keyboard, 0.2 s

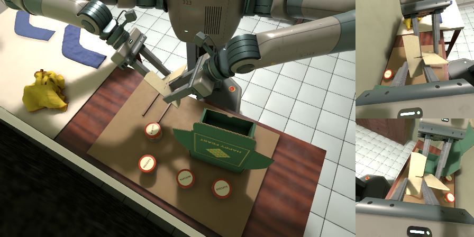R -89 554 444, 64 71 -29, -28 -14 -95, 47. L -62 547 382, -71 69 11, 29 14 95, 47. Camera 746, -7 88 47, 100 7 0

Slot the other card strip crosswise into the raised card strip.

R> a2 r1 s7 x6 L> d2 f1 w8 x6
